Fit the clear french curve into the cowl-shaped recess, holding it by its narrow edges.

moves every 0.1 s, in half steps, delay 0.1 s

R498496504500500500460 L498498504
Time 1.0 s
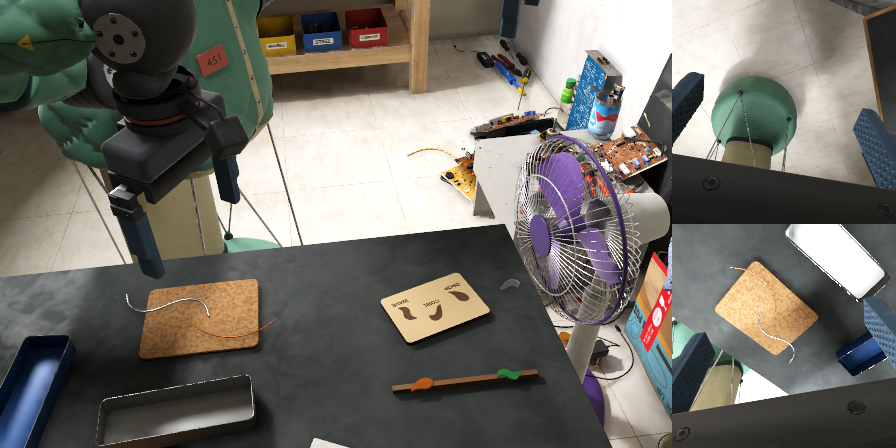C540 R460597366500600500453500412110e335547387 L560587464500600500453500412110e572549589

R511500508500498500460
R533506515500494500460
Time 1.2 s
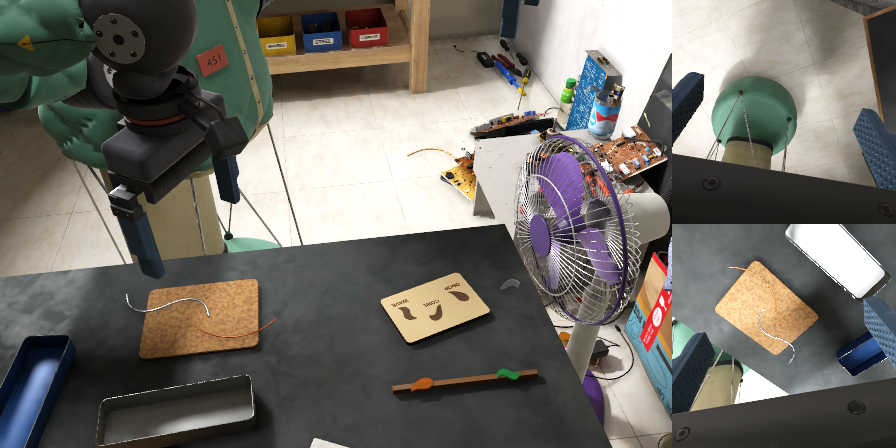C540 R460597367500600500453500412107e335547387 L560587464500600500453500412110e572549589

R558514523500490500460
R581520531500486500460
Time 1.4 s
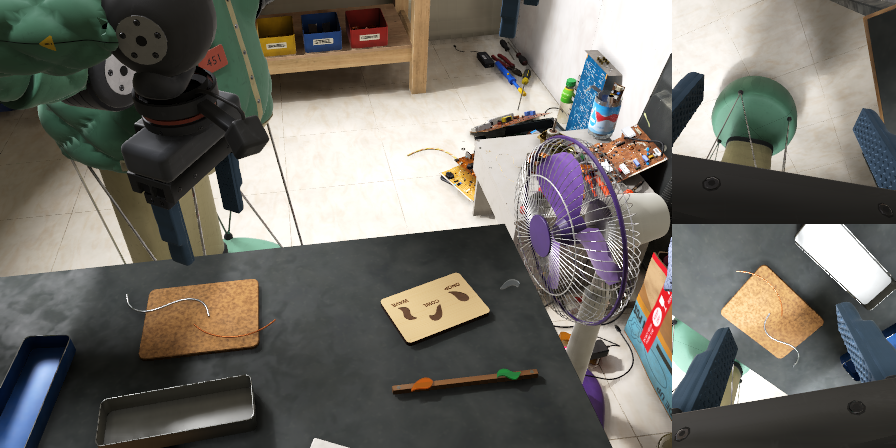C540 R465598368500600500455500410063e338545386 L560587464500600500453500412110e572549589

R594524536500484500467
R595526539499482497500
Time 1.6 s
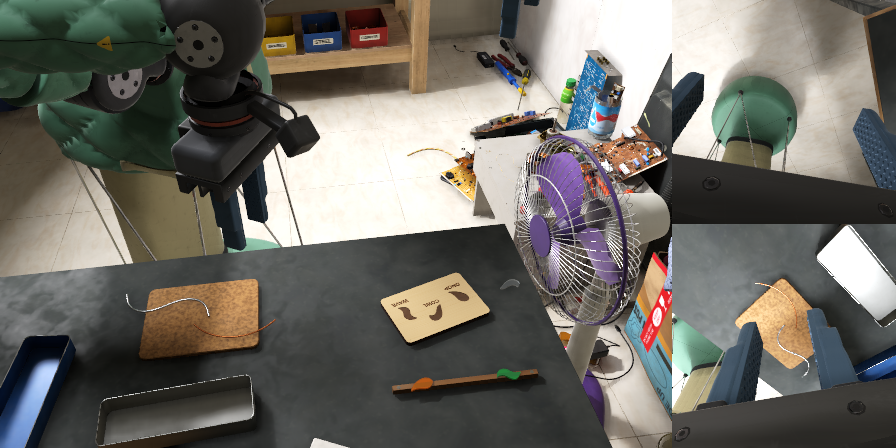C540 R477602372499600500462500408022e352538385 L560588464500600500453500412110e572549589

R595528539499482497500 L498496504
R591528537501482498500
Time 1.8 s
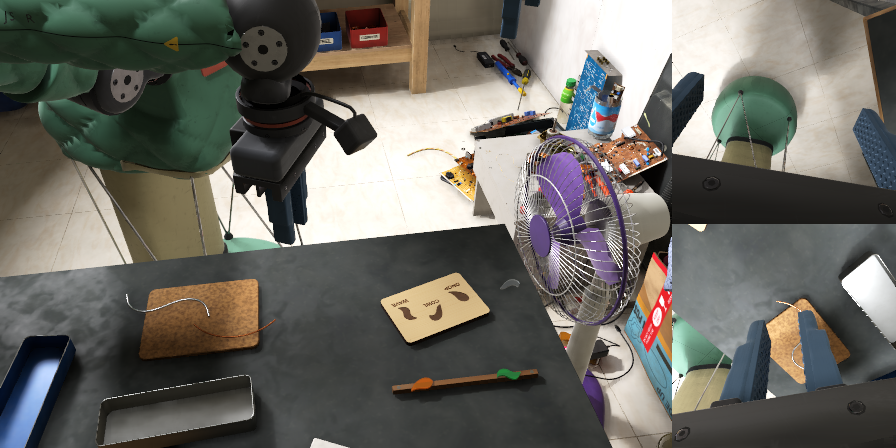C540 R488605376499600500468500405022e362533384 L560588464500600500453500412110e572549589

R591530537501484498500
R594534536499482497500
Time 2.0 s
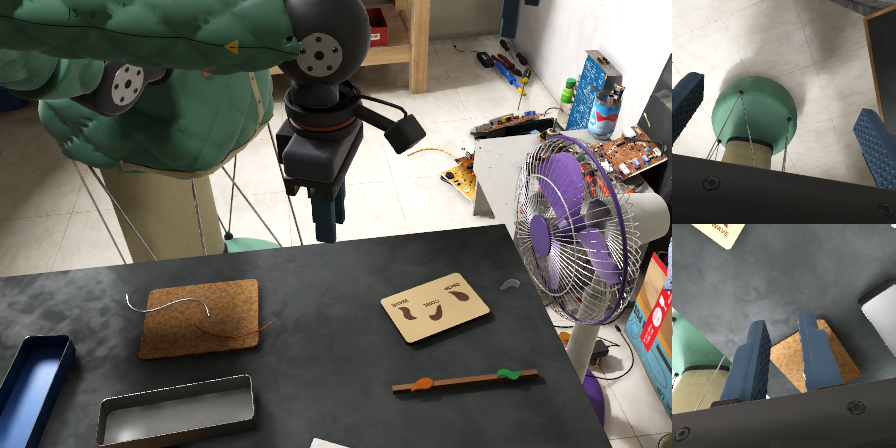C540 R495608379499600500473500404022e368532384 L560587464500600500453500412110e572549589

R593536538499482497500
R591538537501482498500
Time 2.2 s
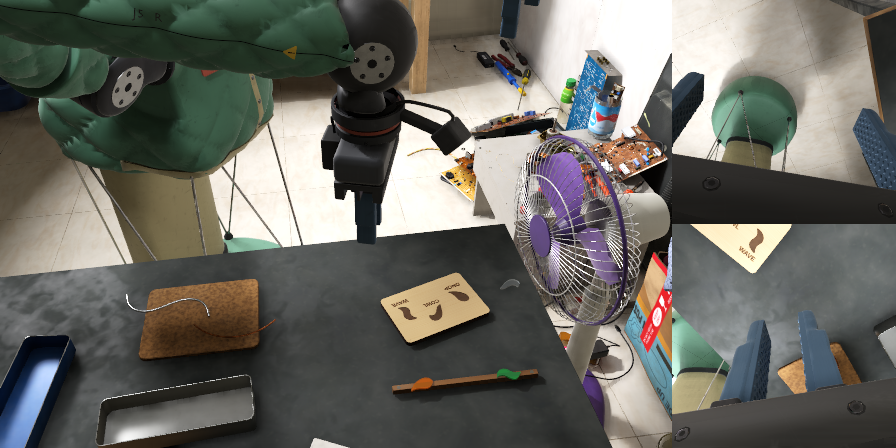C540 R506612382499600500480500402022e379529384 L560587464500600500453500412110e572549589

R590540536501484498500
R590542536499484497500e612530484
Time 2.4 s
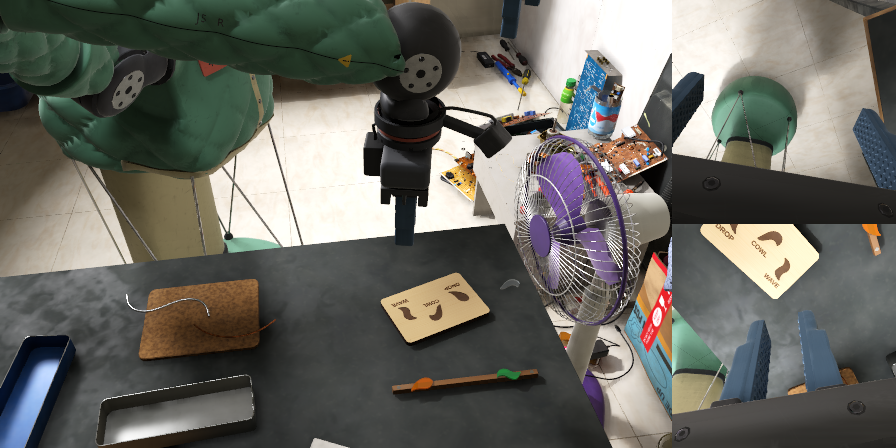C540 R516617386499600500486500401022e391528384 L560587464500600500453500412110e572549589

R588546535499482497500e609546478
R582552529501482498500e603558475
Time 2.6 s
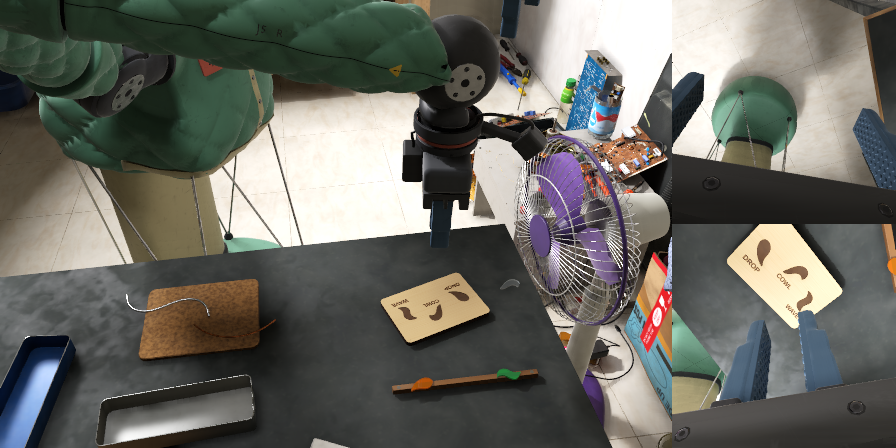C540 R526622390499600500492500400022e402530383 L560587464500600500453500412110e571549589

R581558531501482498500e606552483
R578564532499482497500e607542498
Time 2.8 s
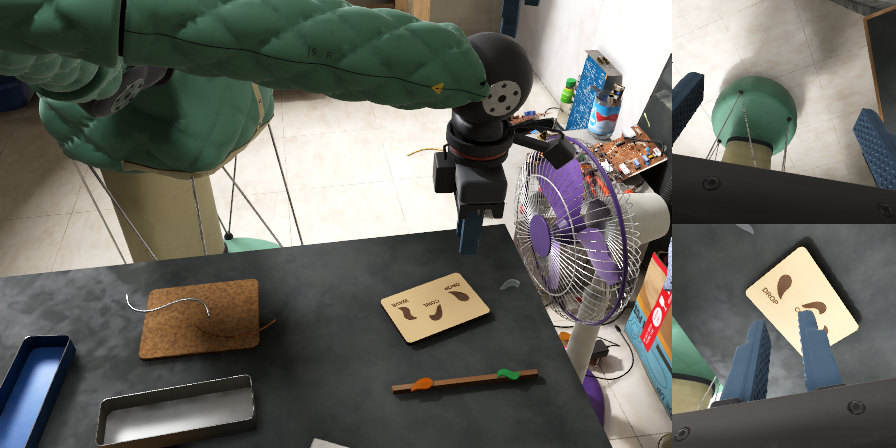C540 R535628392499600501499501400022e411535381 L560587464500600500453500412110e571549589

R567562526498484499500
R550556522498488499500
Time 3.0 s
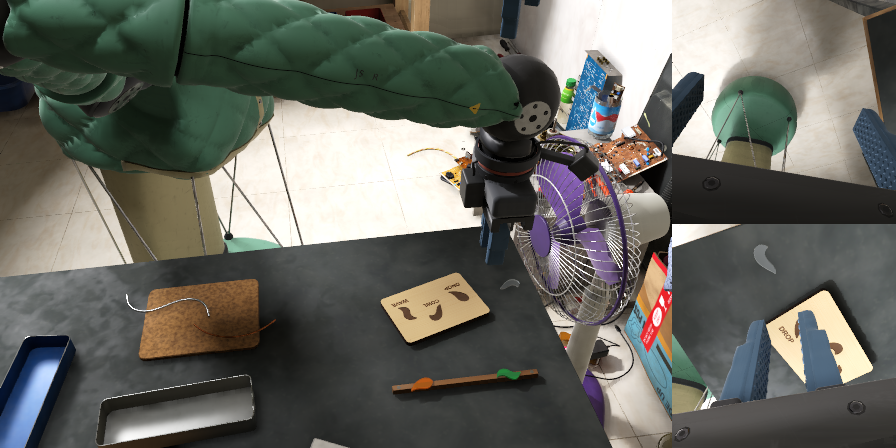C540 R543636395499600500506500400022e422538380 L560588464500600500453500412110e571549589

R535546516499492497500
R522532509501496498500
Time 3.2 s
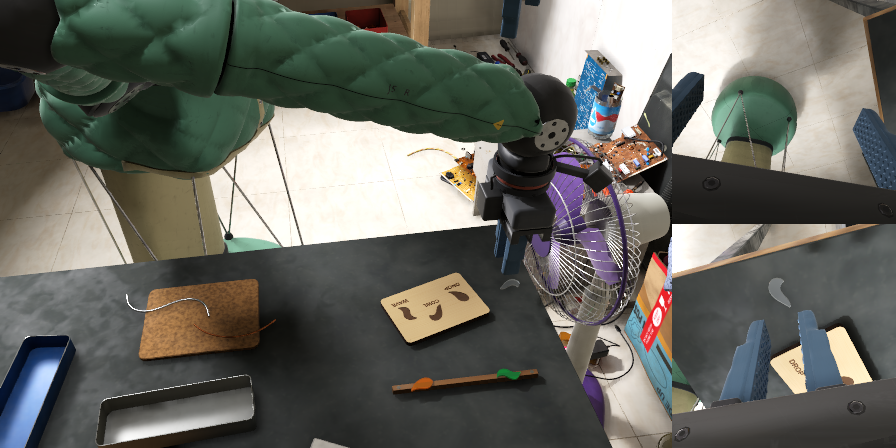C540 R549642397499600500510500400022e429541381 L560587464500600500453500412110e571549589

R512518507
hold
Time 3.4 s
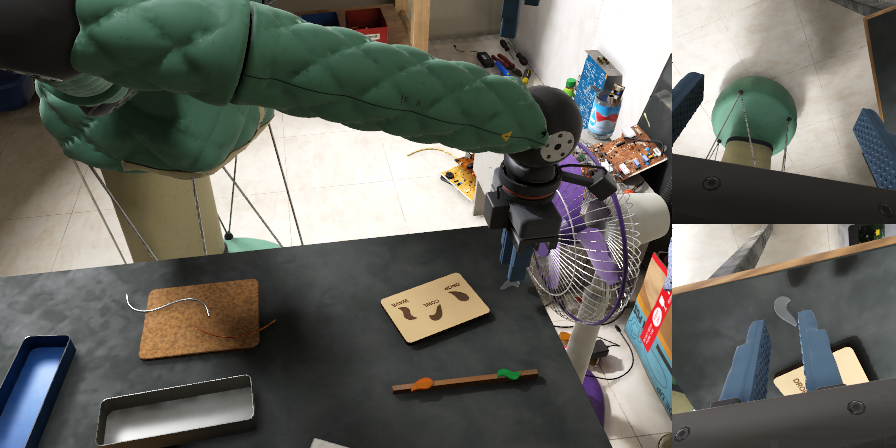C540 R551645398499600500511500401022e433543381 L560587464500600500453500412110e571549589

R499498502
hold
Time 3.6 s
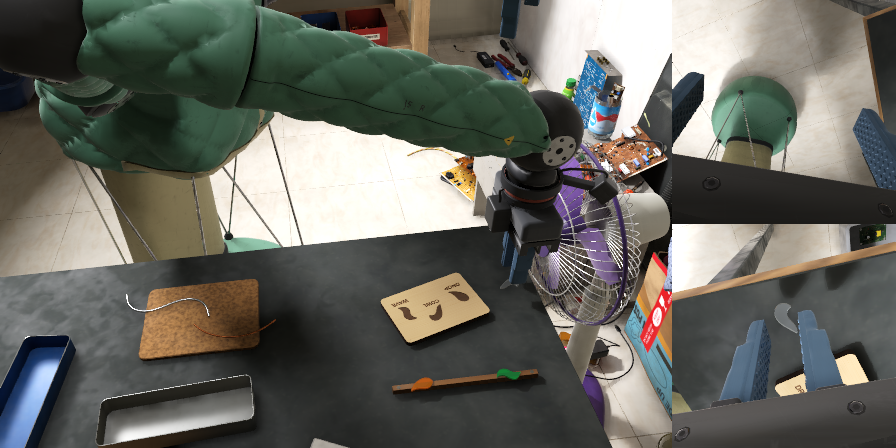C540 R551646398500600500511500401022e434543381 L560587464500600500453500412110e571549589

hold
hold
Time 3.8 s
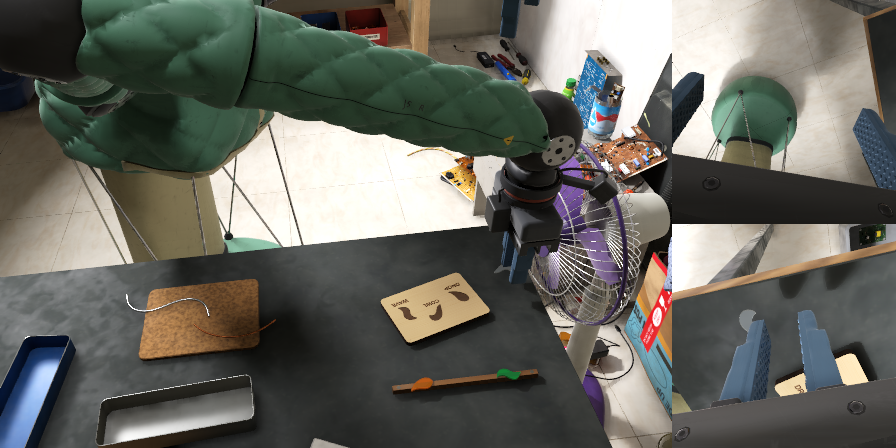C540 R551646398500600500511500401022e434543381 L560587464500600500453500412110e571549589

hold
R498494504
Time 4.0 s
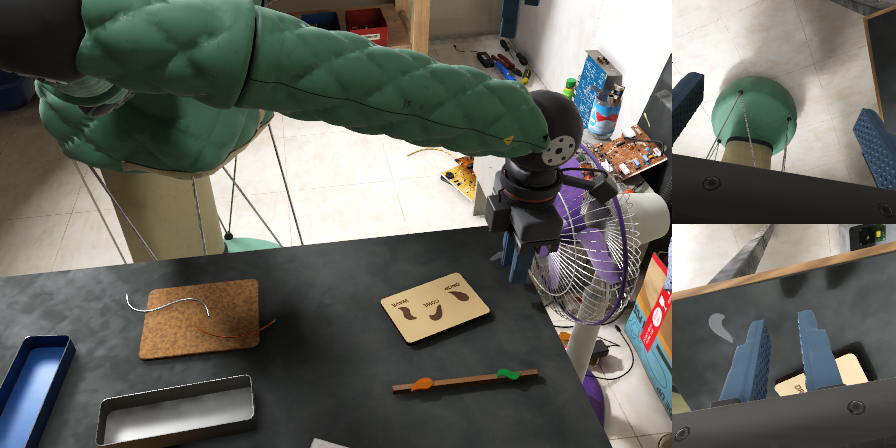C540 R551646398500600500511500401022e434543381 L560587464500600500453500412110e571549589

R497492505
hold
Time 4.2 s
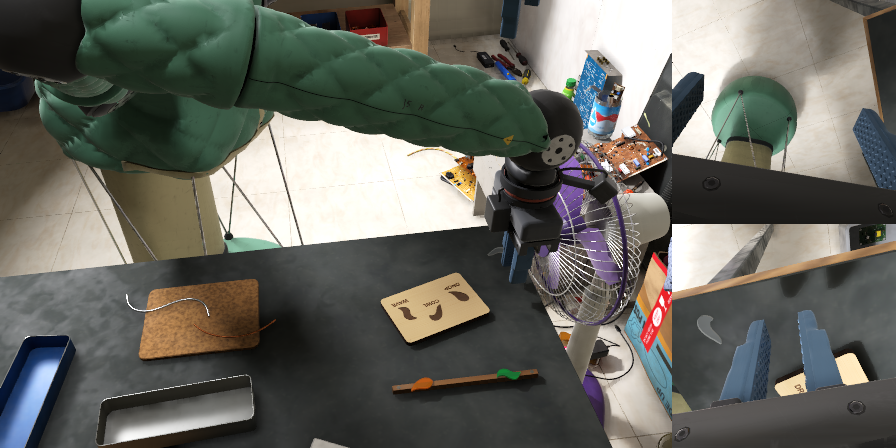C540 R551646398500600500511500401022e434543381 L560587464500600500453500412110e571549589

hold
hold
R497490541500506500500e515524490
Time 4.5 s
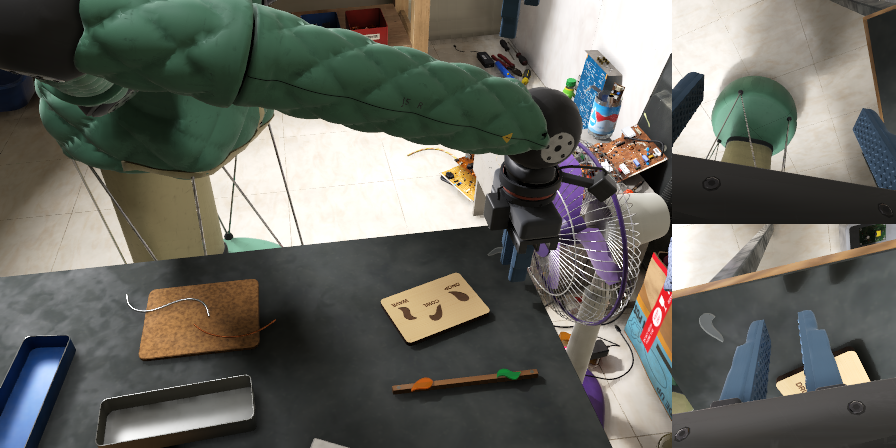C540 R551645398500600500511500401022e434543381 L560587464500600500453500412110e571549589

R494486576498512499500e520518497
R493498578498512499500
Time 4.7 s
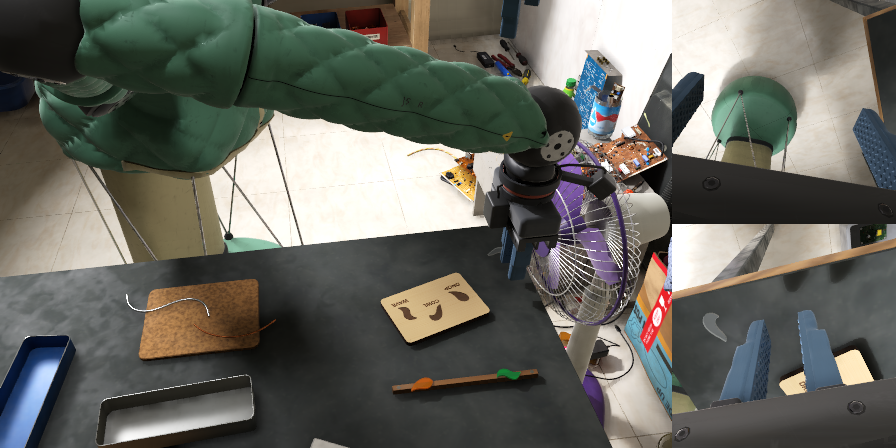C540 R551645401500600500509500400022e433544380 L560587464500600500453500412110e571549589

R494510563500510500500
R498508535
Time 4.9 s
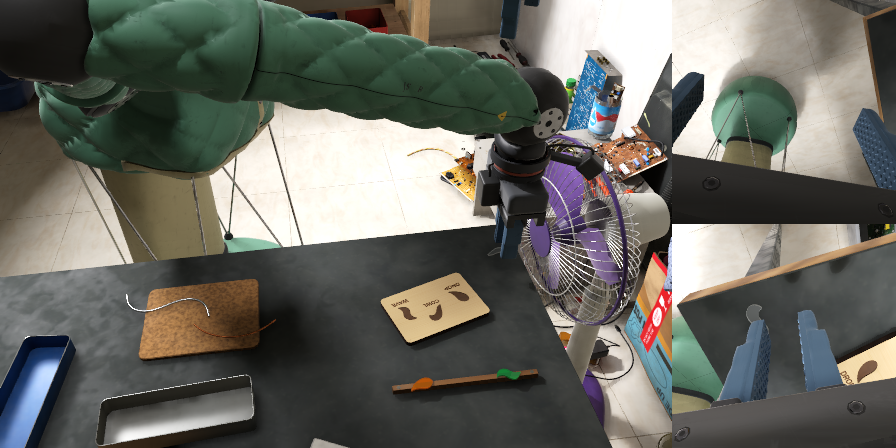C540 R550645410500600499504499400022e435543381 L560588464500600500453500412110e571549589

hold
hold
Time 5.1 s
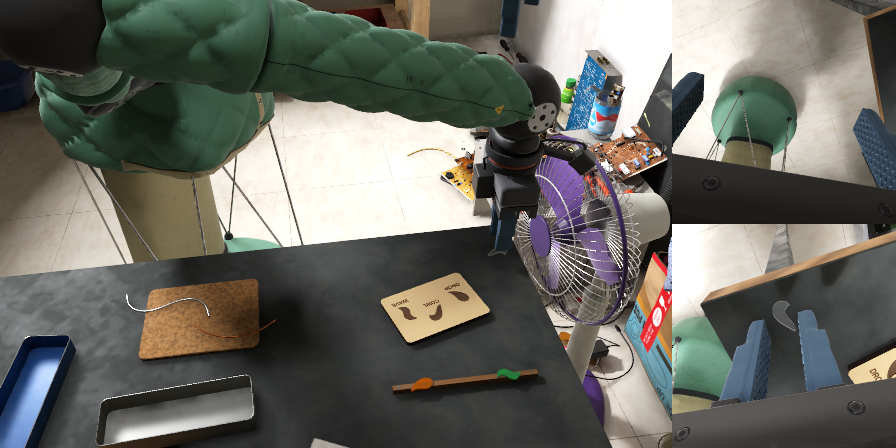C540 R550646414500600500502500400022e436543382 L560587464500600500453500412110e571549589

hold
hold
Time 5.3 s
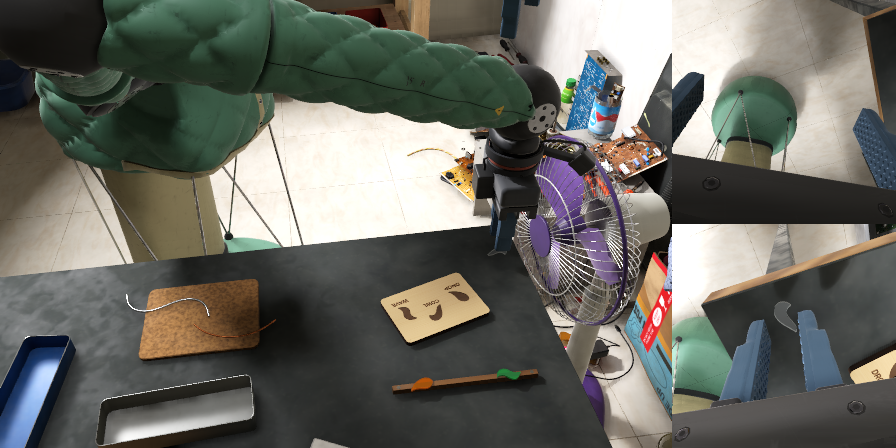C540 R550646414500600500502500400022e436543382 L560588464500600500453500412110e571549589

hold
R500496504
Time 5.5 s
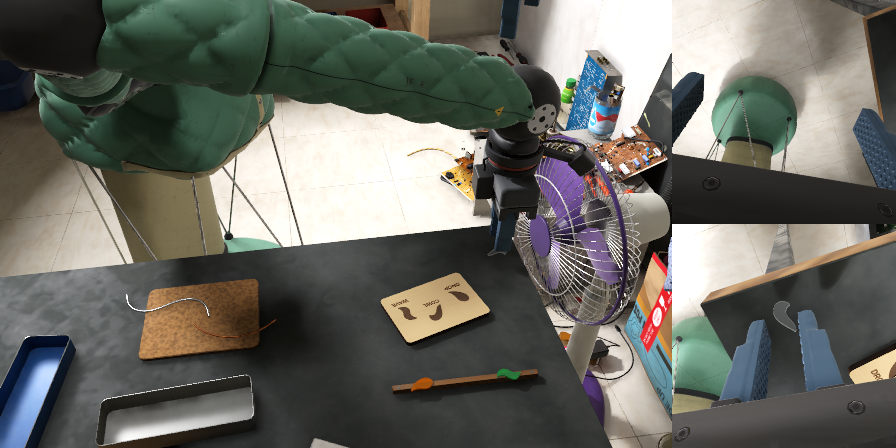C540 R550646414500600500502500400022e436543382 L560587464500600500453500412110e571549589

hold
R500498504
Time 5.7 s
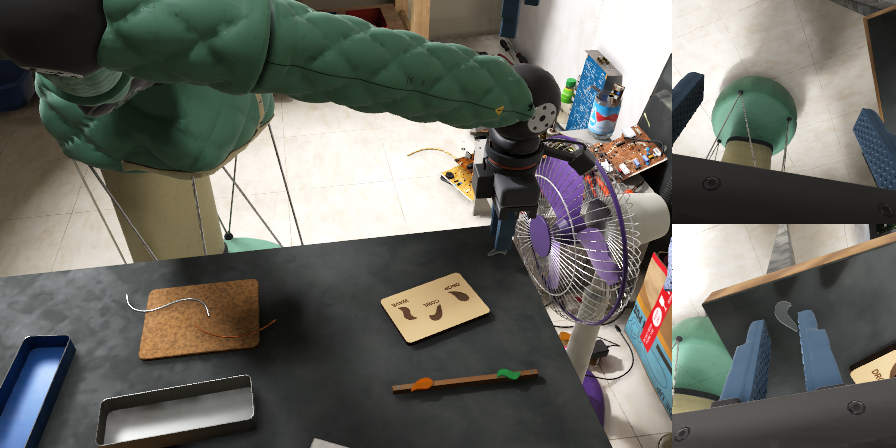C540 R550646414500600500502500400022e436543382 L560587464500600500453500412110e571549589

hold
hold
R499496502
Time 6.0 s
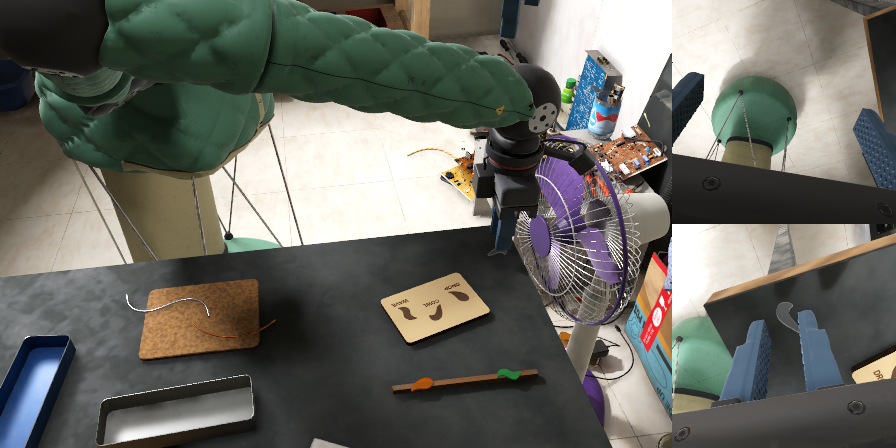C540 R550646414500600500502500400022e437543382 L560587464500600500453500412110e571549589

R499500502
R499510502
R499518502
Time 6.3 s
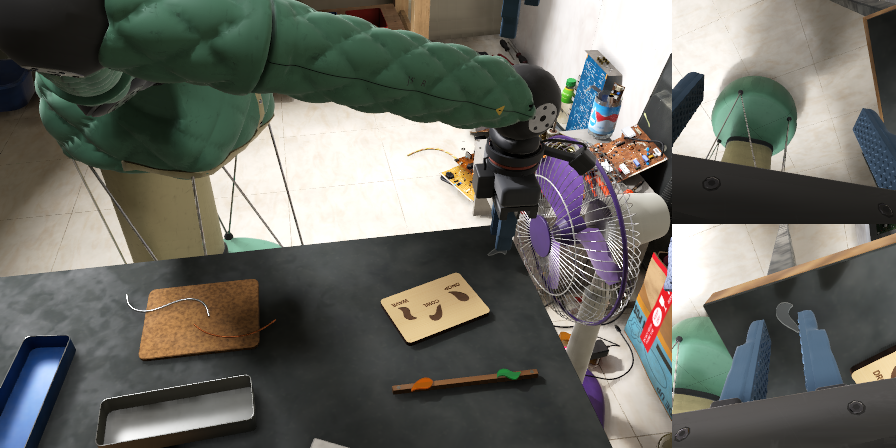C540 R550647414500600500502500400022e437543382 L560587464500600500453500412110e571549589

R499518502
R498514504
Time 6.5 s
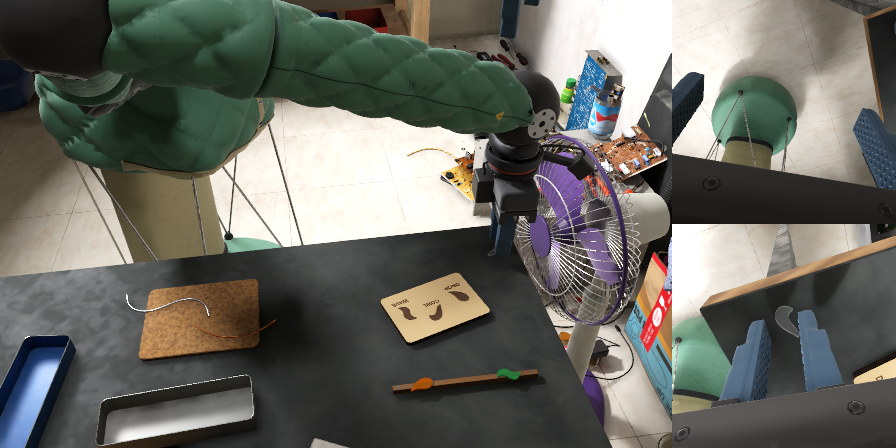C540 R550649414500600500502500400022e437544382 L560587464500600500453500412110e571549589

R498506504
R499502502 L498496504
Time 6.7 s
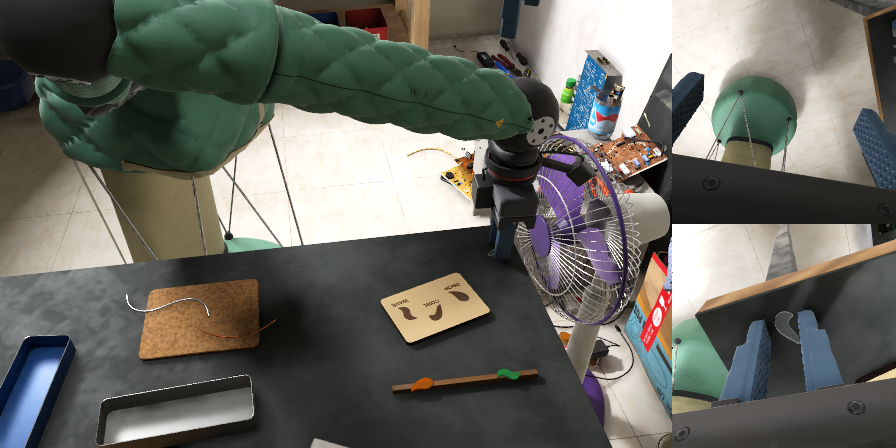C540 R550651414500600500502500400022e438544382 L560587464500600500453500412110e571549589

hold
R499498502500500500497
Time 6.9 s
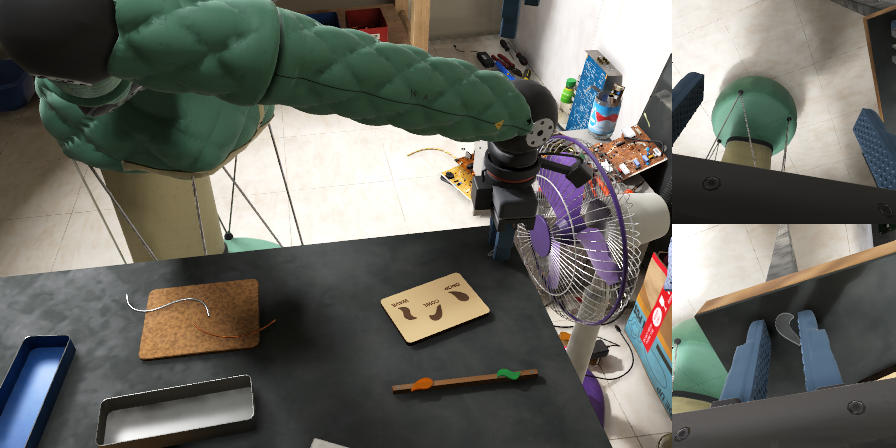C540 R550651414500600500502500400022e438544382 L560587464500600500453500412110e571549589

hold
R499498502500500500497
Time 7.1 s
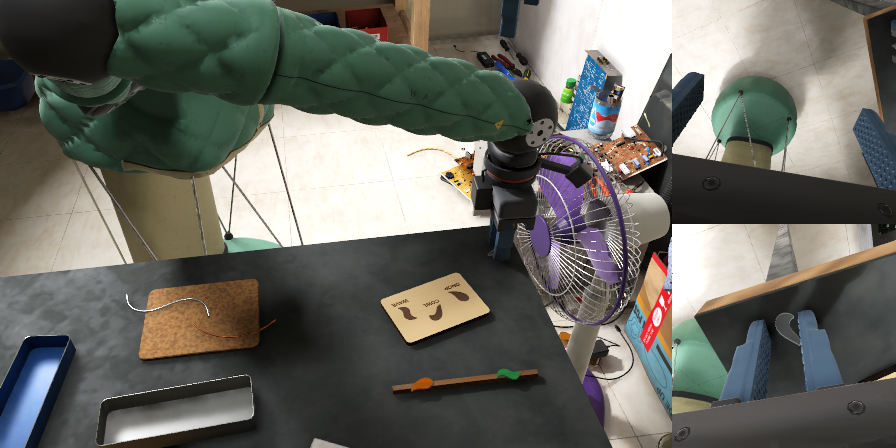C540 R550651414500600500502500400019e438544382 L560587464500600500453500412110e571549589

hold
R499498502500500500497
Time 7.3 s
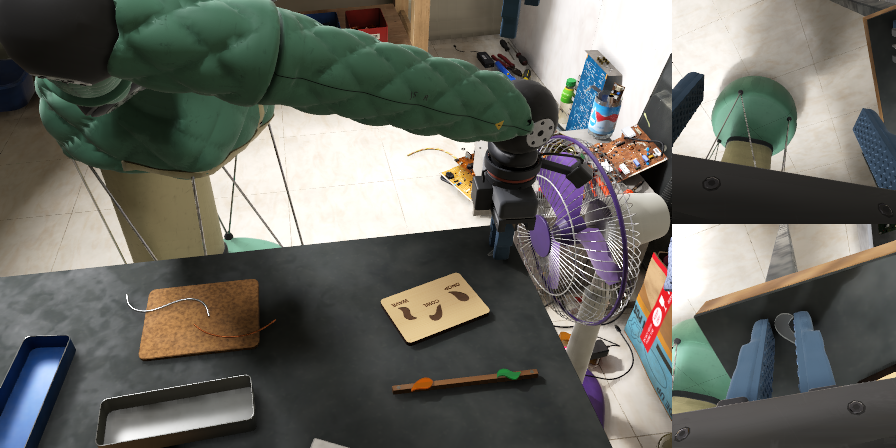C540 R550651414500600500502500400017e438544382 L560587464500600500453500412110e571549589

hold
R499498502500500500497
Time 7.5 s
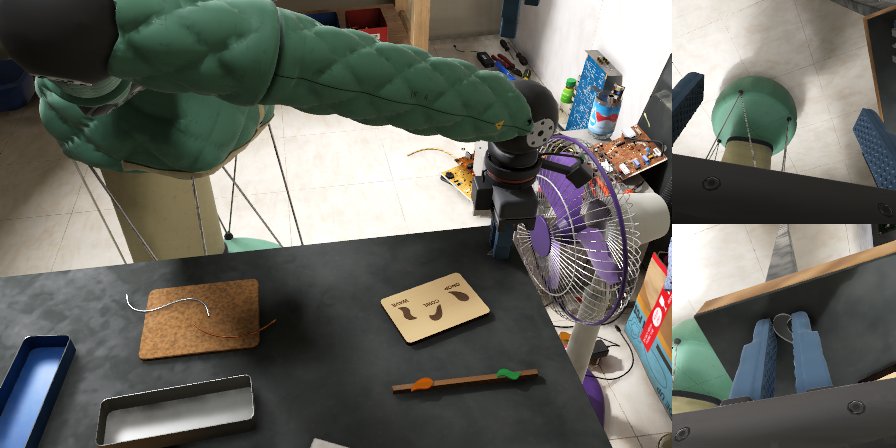C540 R550651414500600500502500400014e438544382 L560587464500600500453500412110e571549589

hold
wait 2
R498486504
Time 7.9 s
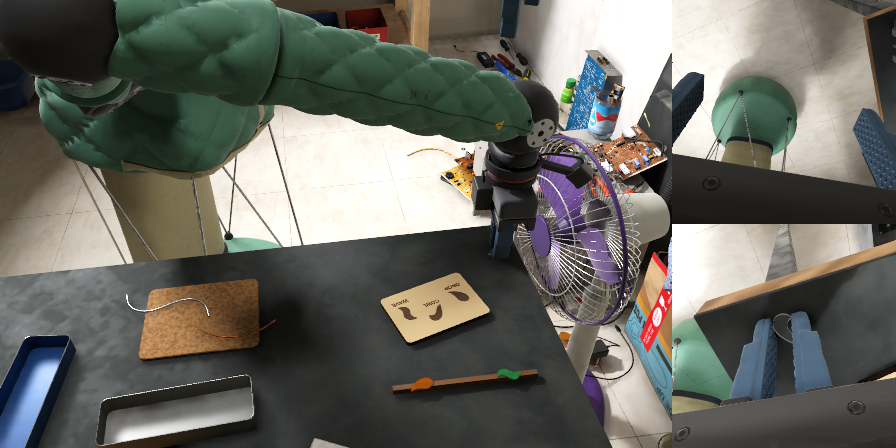C540 R550651414500600500502500400014e438544382 L560587464500600500453500412110e571549589

R499474502498502499500
R496468500498510499500
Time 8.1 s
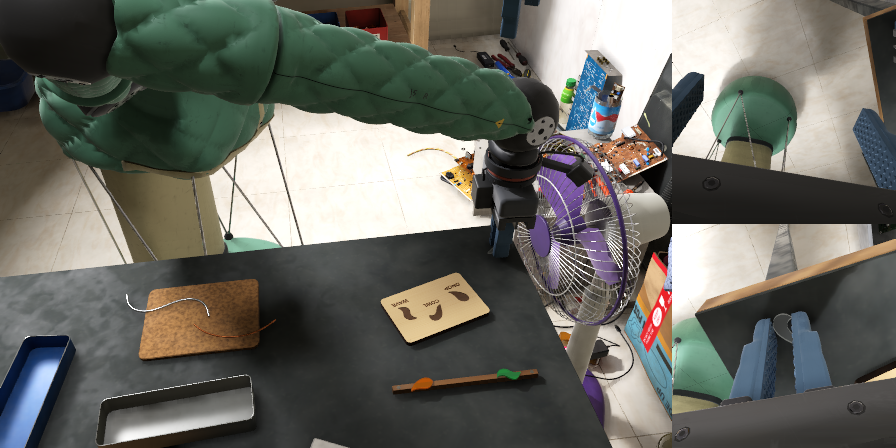C540 R550650414500600500502500400014e438544382 L560587464500600500453500412110e571549589

R493470496500524500500e501502498
R487472486500544500500e489520483
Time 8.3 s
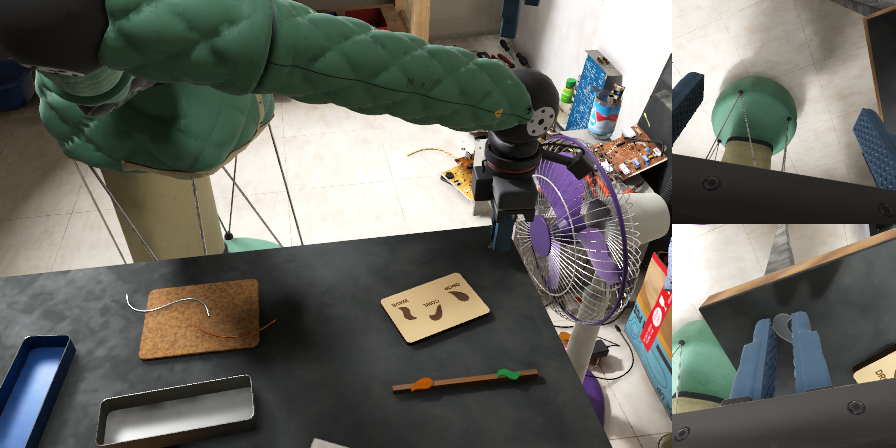C540 R549647414500600500496500400014e437542383 L560587464500600500453500412110e571549589

R480474478500560500500e482516484
R474480473500568500500
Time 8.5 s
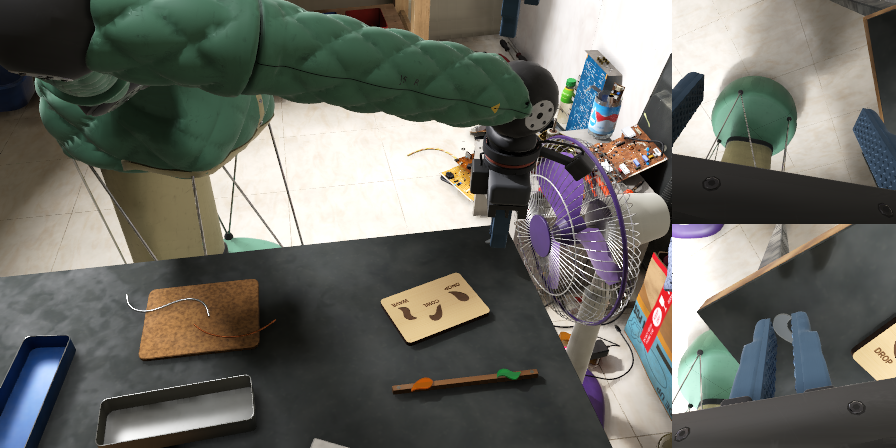C540 R548644412500600500477500403013e434543381 L560587464500600500453500412110e571549589

R472482472500566500500
R472486472500568500500e483494498
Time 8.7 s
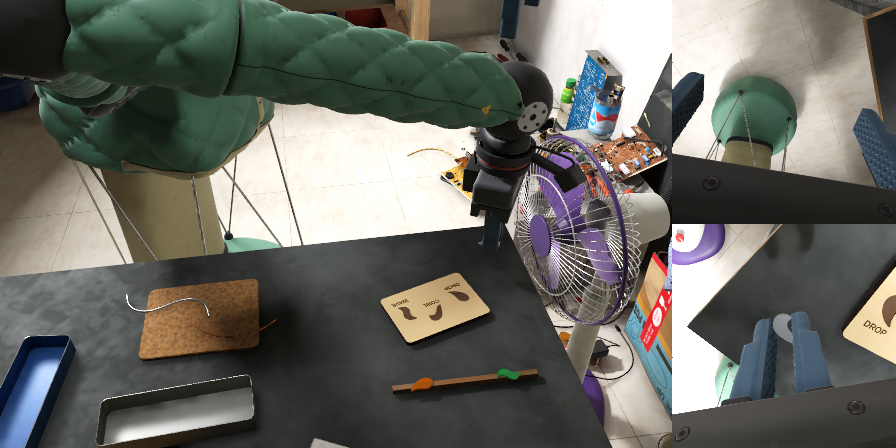C540 R545642408500600500453500411013e430542380 L560587464500600500453500412110e571549589

R473488470500570500500e478518482
R473494470500568500500e481522481
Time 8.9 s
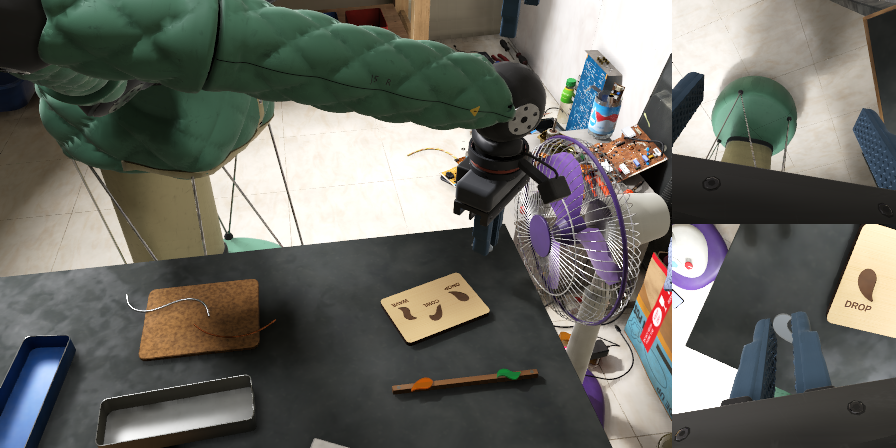C540 R542641405500600500432500427013e426540380 L560587464500600500453500412110e571549589

R472496467500568500500
R473494470500568500500
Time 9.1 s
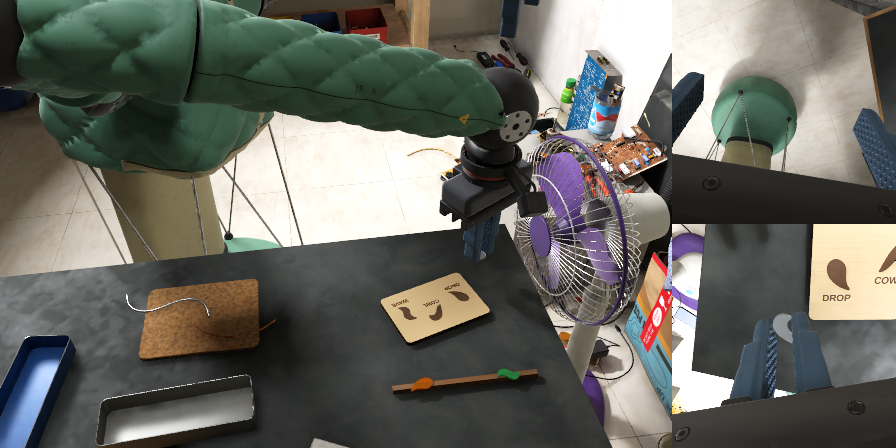C540 R539641401500600500415500447013e422542378 L560587464500600500453500412110e571549589

R472494472500570500500
R470496471500568500500
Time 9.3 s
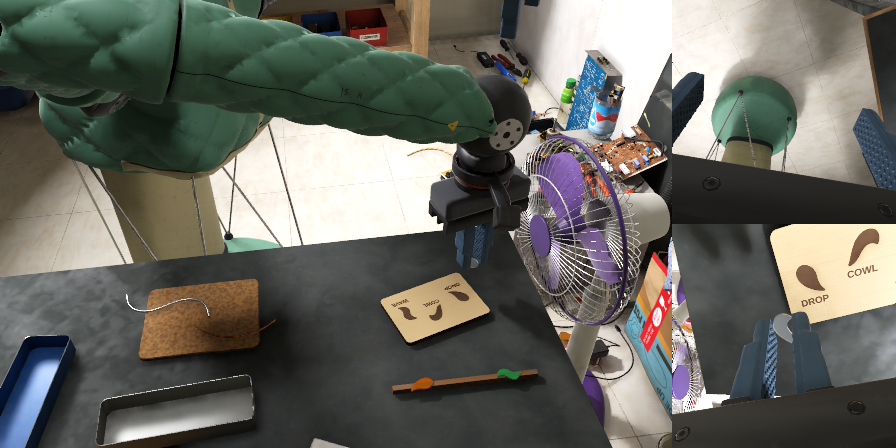C540 R536641398500600500404500471013e419540378 L560587464500600500453500412110e571549589

R471498469500568500500e488500496
R473500470500566500497e484524483
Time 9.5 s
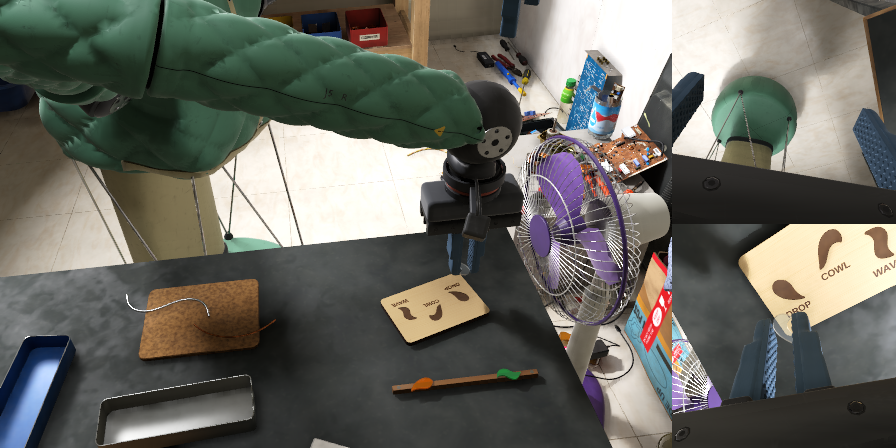C540 R533641394500600500400500496013e416538379 L560587464500600500453500412110e571549589

R473504470500566500500e486524484
R472506467500568500500e490508493
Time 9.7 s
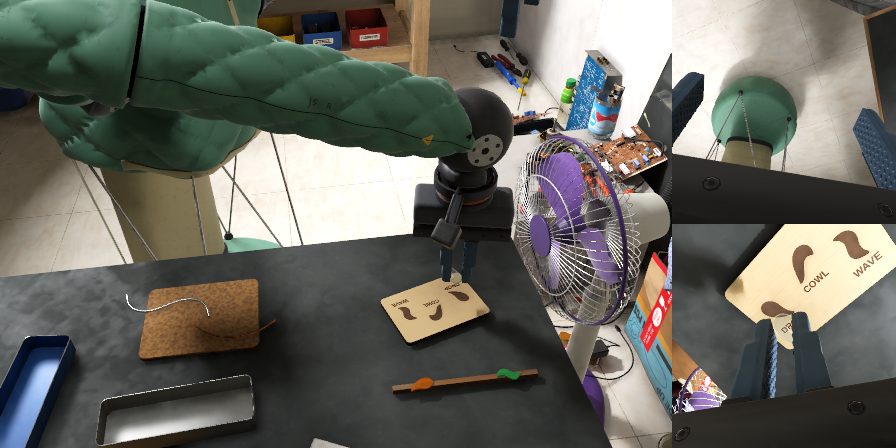C540 R529642390500600500404500527013e411541377 L560588464500600500453500412110e571549589

R473504470500568500500e496496500
R477506479499556502500e501496503
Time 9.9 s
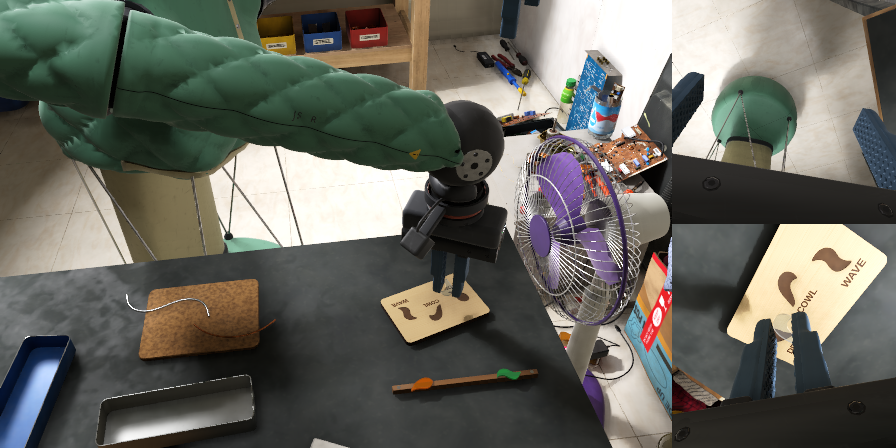C540 R527642387501600501411500545013e409540376 L560587464500600500453500412110e571549589

R482508484497540501500
R489508487498520499500
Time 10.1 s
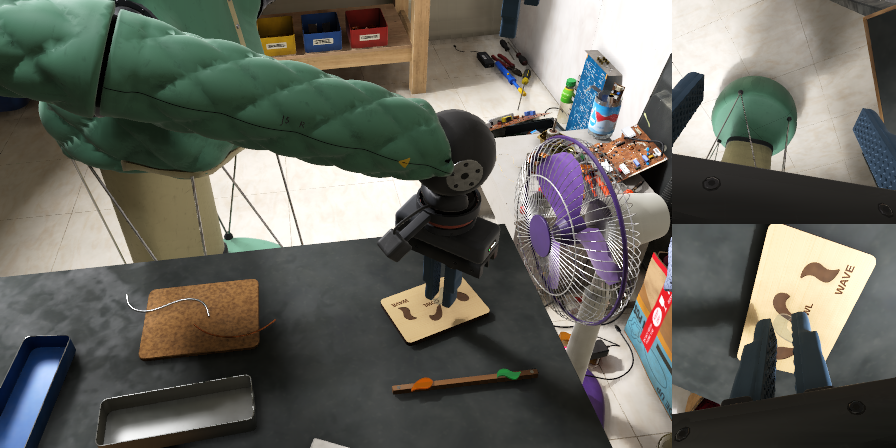C540 R525644385500600500421500562013e408539377 L560587464500600500453500412110e572549589

R492508494
hold
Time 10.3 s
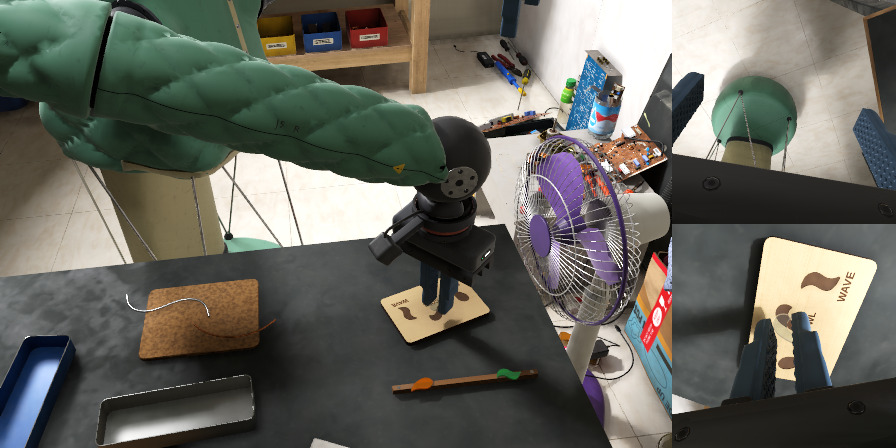C540 R524645383501600500425501566013e407539377 L560587464500600500453500412110e572549589

hold
hold
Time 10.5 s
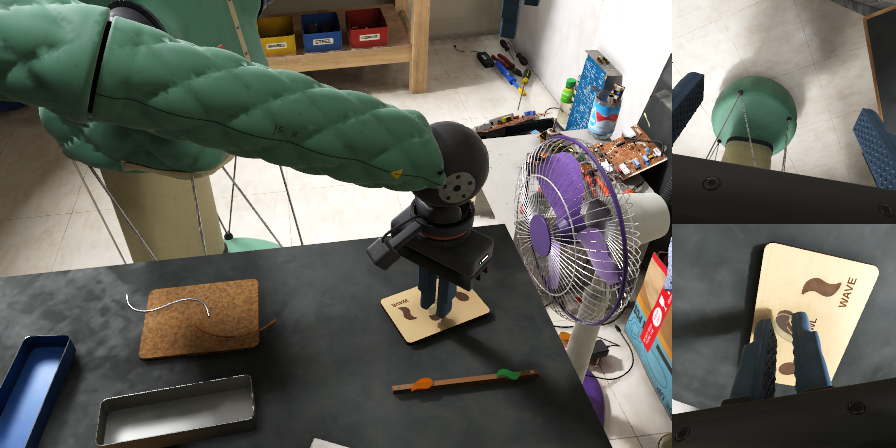C540 R524646383501600500425501566013e406539377 L560587464500600500453500412110e571549589

R501504507
R503512508500498500500
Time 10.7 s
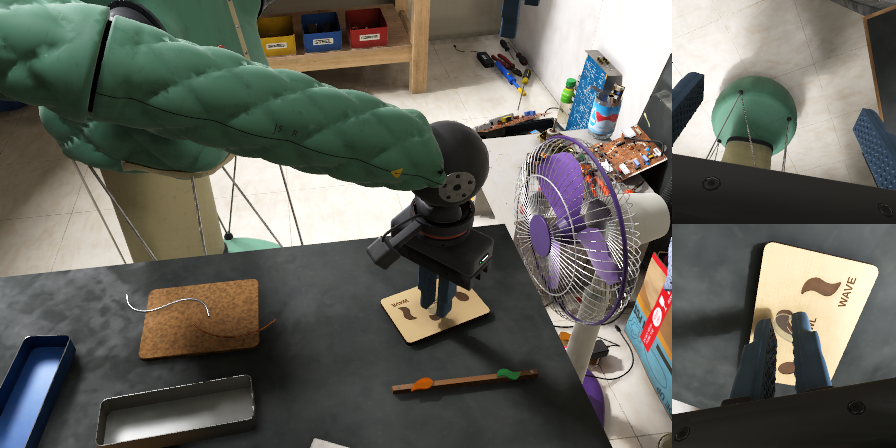C540 R524646383501600500425501566013e407539377 L560587464500600500453500412110e572549589

R503514508
R502510505500498500500
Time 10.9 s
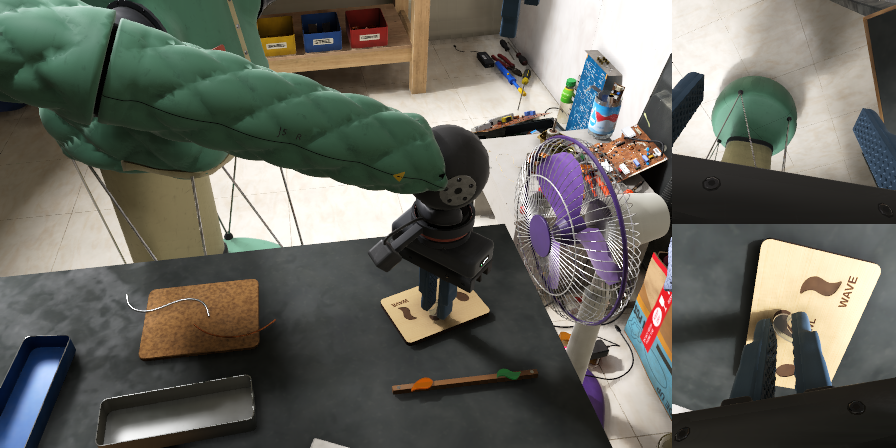C540 R524648384501600500425500566013e407540377 L560587464500600500453500412110e572549589

R500504504
R498500504500500500504
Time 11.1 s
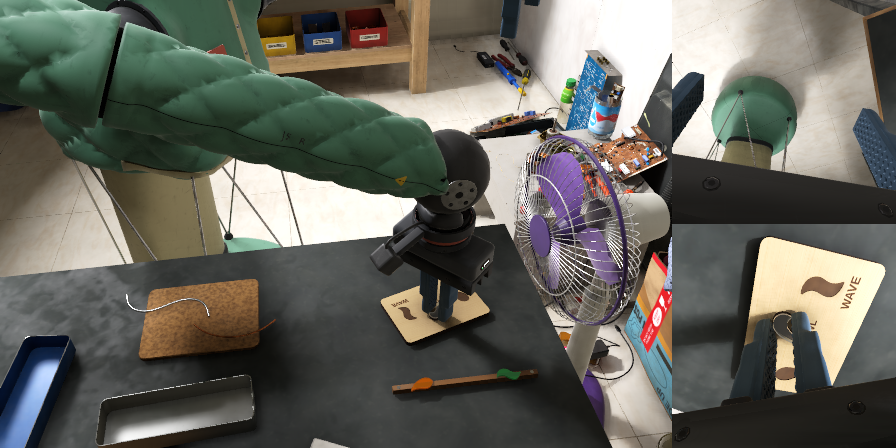C540 R524649384500600500424500565013e408540376 L560587464500600500453500412110e571549589

R498498504
hold
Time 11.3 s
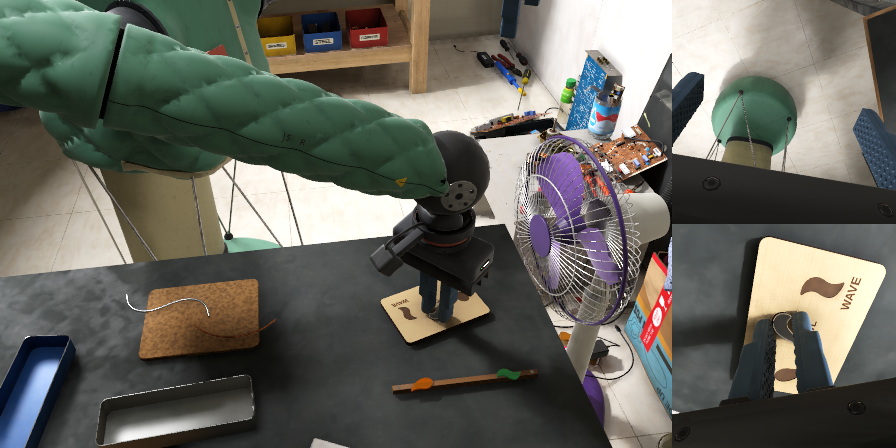C540 R524649384500600500424500565017e408540376 L560587464500600500453500412110e571549589

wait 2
R501496503
R504496502
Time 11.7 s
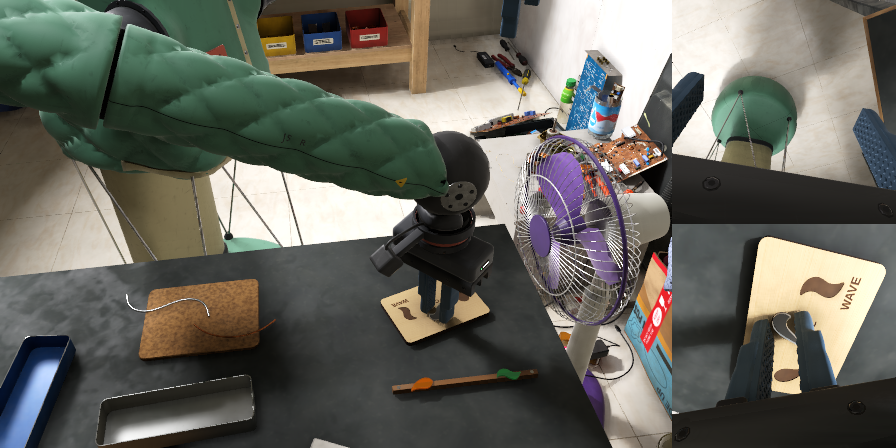C540 R524649384500600500424500565017e409540376 L560587464500600500453500412110e571549589

R504496502
R502496501
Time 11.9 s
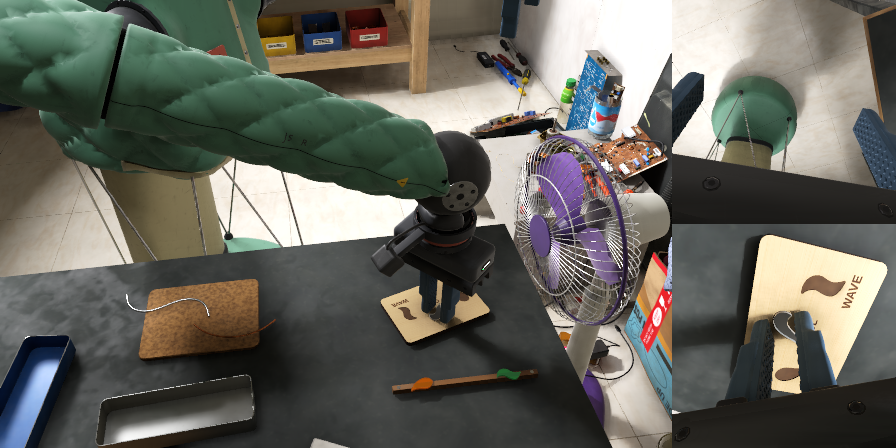C540 R525649384500600500424500565017e409540377 L560587464500600500453500412110e571549589

R502496501500502500500
hold
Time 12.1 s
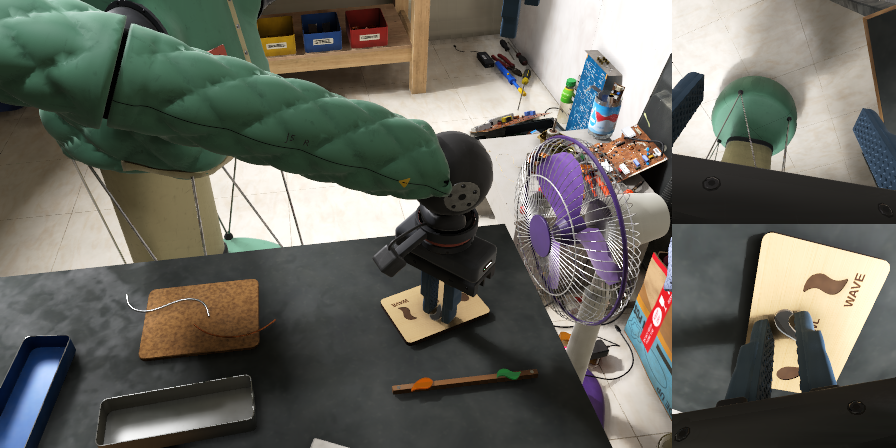C540 R525649384500600500424500565017e409540377 L560587464500600500453500412110e571549589

R501496503500502500500
R499496502500502500500
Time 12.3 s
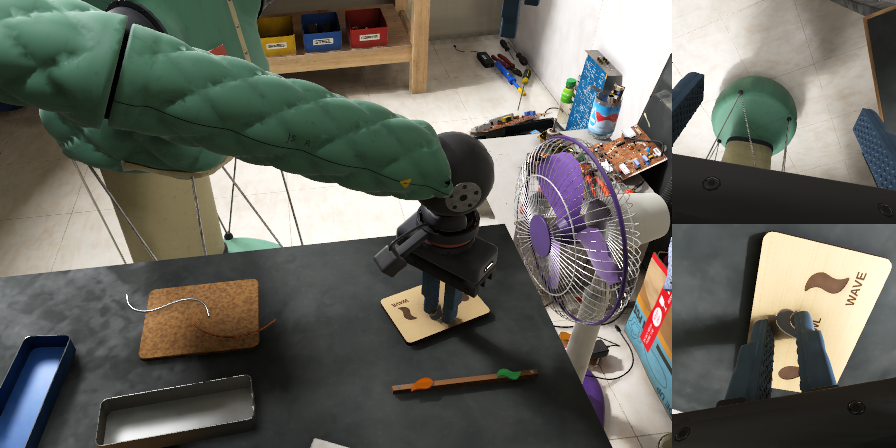C540 R525649384500600500425500566017e410540377 L560587464500600500453500412110e571549589

R496494503
R495492504
